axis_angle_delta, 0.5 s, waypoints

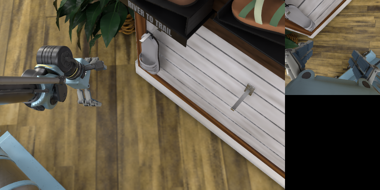R 42 593 622, 18 33 -93, 57 -80 -18, 120. Camera 550 299 1699, -31 31 -90, 74 67 -2

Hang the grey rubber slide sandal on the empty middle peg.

position: -2.7 12.9 -5.1; rotation: 0.42 -0.40 0.82 33.7
